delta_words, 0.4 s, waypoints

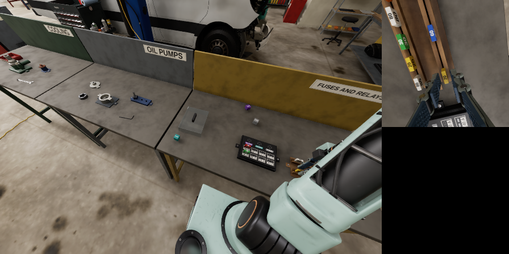R 544 621 190, -1 100 0, -39 -1 -92, 24. Base. Camera 677, 0 81 58, 100 0 0

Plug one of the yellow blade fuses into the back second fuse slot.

R down 1 tipaway 0 close 24 B500500500
